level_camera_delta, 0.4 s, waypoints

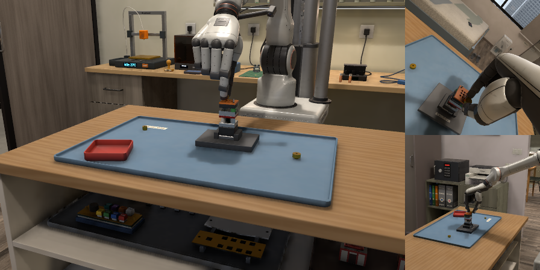R 56 176 908, -3 99 -10, -26 -10 -96, 5, tips 22 47 176, 23 82 178, 10 64 89, -14 61 79, -31 60 72. Base. Camera 312, 0 30 95, 100 -1 0

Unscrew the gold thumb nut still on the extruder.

R500501500500500500508t500493500i499508500m500499502r500499502l500499502
